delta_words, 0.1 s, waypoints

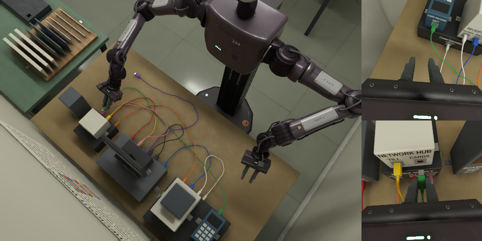R -406 1364 604, -41 77 -48, -76 0 65, 15. L 268 1253 211, -28 76 -59, -90 0 43, 27. Base. Camera 1475, -1 93 36, 100 1 0

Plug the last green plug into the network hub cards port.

R left 4 down 1 near 5 tipaway 0 close 15 L up 1 away 2 tipaway 0 B500500500
